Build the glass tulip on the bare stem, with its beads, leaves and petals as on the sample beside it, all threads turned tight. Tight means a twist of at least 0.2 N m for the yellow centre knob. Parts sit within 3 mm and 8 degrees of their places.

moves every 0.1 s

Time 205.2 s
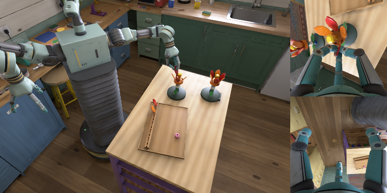C547 R366662392500600500587500549142t500418647i571541647m429541647e305601427 L549694500529589464405523479001t500507645i510494647m494498646e523670585

L498498500
hold
hold
L498498500
hold
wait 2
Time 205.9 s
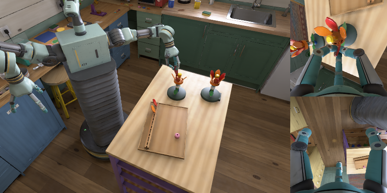C547 R366662392500600500587500549142t500418647i571541647m429541647e305601427 L549694500529589464405523479001t500507645i510494647m494497646e524670585

L498501500501501499500
L497503499502502498500
L497506499
L497508500
L498509500
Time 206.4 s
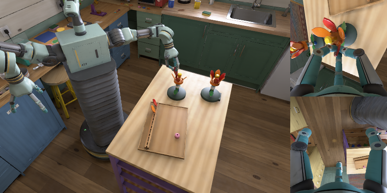C547 R366662391500600500587500549142t500418647i571541647m429541647e305601427 L548696500530589466405525481001t500507645i510494647m494497646e524670585

L498511501
L499511501
L499510501
hold
L499503501
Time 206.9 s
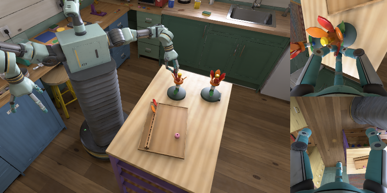C547 R366662392500600500587500549142t500418647i571541647m429541647e305601427 L548700500530589466405525481001t500507645i510494647m494497646e523671586

hold
Lt499486492i478514484m518505489
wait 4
Lt499490494i483511488m513504492
Lt500497498i494504497m505502498
Lt500501500i501500500m499500500
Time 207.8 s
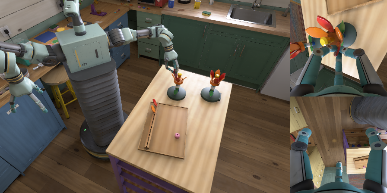C547 R366662392500600500587500549142t500418647i571541647m429541647e305601427 L548701500530589465405525481002t500507645i510494647m494497646e523671586

Lt500502500i502499500m498499500
Lt500503500i502499500m497498500
Lt500504500i503498500m496497500
Lt500507500i504498499m493495500
Lt500506501
Li501500500
